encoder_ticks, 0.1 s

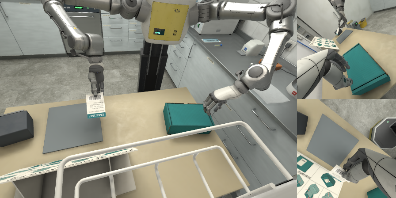R joints 50 95 -62 118 -109 45 38, 572 -392 164, 93 15 -34, -34 -6 -94, 0, tips 17 44 134, 25 56 135, 6 56 135, -11 51 132. L joints 102 55 -129 86 -7 36 81, 656 152 156, 7 0 -100, -3 100 0, 30, tips 15 -27 135, 25 -73 136, 6 -74 136, -12 -74 132. Torso joints 806. Base. Camera 1089 -269 686, -68 16 -72, 11 99 12
2612,3128,1346,3391,805,2558,2480,0,17,44,134,25,56,135,6,56,135,-11,51,132,3207,2678,579,3032,1973,2458,2970,30,15,-27,135,25,-73,136,6,-74,136,-12,-74,132,806,0,0,2048

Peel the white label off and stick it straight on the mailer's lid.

2654,3030,1374,3445,718,2703,2639,0,16,53,131,23,50,133,7,53,134,-11,51,132,3206,2678,580,3032,1973,2458,2969,30,14,-27,135,25,-73,136,6,-74,136,-12,-74,132,806,0,0,2048
